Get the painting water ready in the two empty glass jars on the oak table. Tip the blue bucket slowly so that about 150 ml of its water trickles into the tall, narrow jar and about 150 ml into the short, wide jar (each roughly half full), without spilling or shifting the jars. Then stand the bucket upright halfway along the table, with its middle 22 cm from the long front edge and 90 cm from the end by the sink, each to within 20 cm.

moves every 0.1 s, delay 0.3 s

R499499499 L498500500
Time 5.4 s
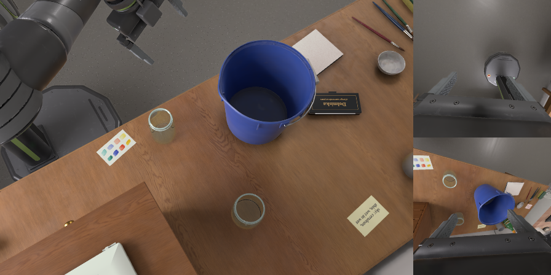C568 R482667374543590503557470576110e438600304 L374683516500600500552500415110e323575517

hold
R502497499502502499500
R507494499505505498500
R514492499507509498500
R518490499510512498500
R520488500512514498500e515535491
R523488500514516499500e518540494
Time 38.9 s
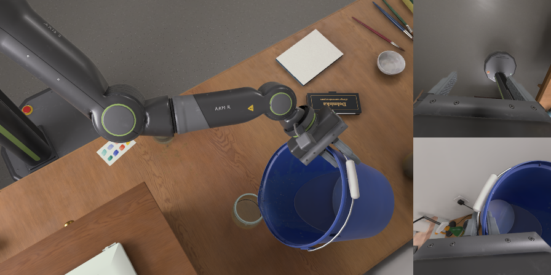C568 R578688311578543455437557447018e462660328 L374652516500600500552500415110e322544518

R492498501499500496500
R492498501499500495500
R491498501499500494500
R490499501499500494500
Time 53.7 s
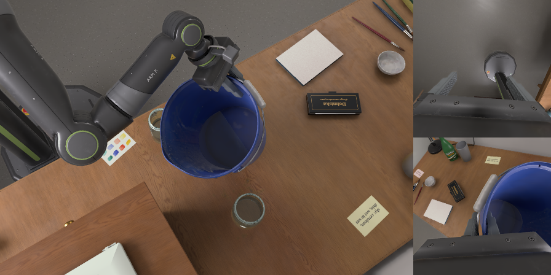C568 R524700361560578482455514412018e440676322 L374652516500600500552500415110e323544517

R506511506496500504500
R509511508496500505500
R511510509495500507500
R513510510494500508500
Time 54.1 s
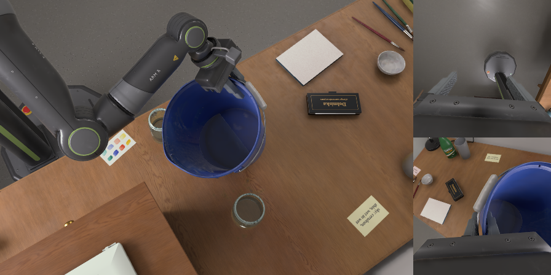C568 R525704362558579481455512412018e440679326 L374652516500600500552500415110e323544517

R515510511494500508500
R515511511494500509500
R514512511495500509500
R513512510495500508500
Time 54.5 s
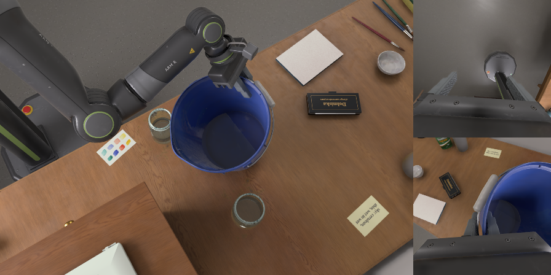C568 R531710366550583475454501411018e446682338 L374652516500600500552500415110e323544517

R511512509495500508500
R509511507496500507500
R507508506496500505500
R505506504497500503500
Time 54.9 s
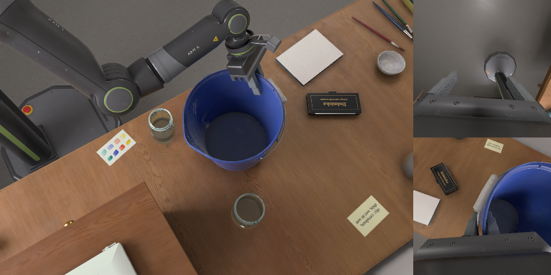C568 R538716371539586468455487412018e454681353 L374652516500600500552500415110e323544517

R503503503498500502500
R501501501
R500500500500500500500
hold
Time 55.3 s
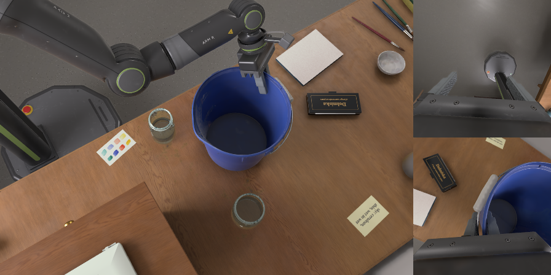C568 R542721374531587463457478413018e459678362 L374652516500600500552500415110e323544517

hold
R499499500500500499534
hold
hold
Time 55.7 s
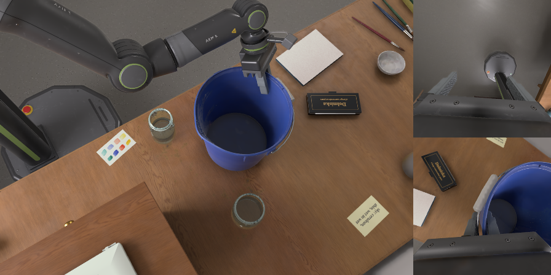C568 R543722374530588462457477413018e460677363 L374652516500600500552500415110e323544517

hold
hold
hold
hold
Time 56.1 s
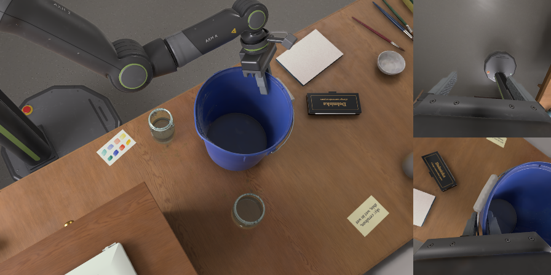C568 R543722374530588462457477413029e460677363 L374652516500600500552500415110e323544517

hold
hold
R497494501501500500500
R495488504502500499500
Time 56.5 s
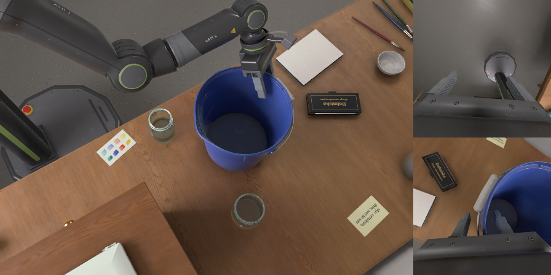C568 R543722374530588462457477413052e460677363 L374652516500600500552500415110e323544517

R493480507503500498500
R490473510504500497500
R487465511505500497500
R485460511506500496540
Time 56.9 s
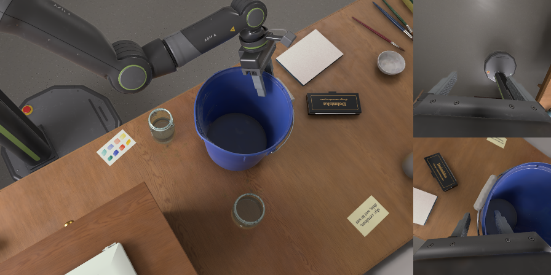C568 R542719375531588464457479412052e460677362 L374652516500600500552500415110e323544517

R485459506504500494540
R486461501502500492540
R486466499501500491540
R485472498500501490540
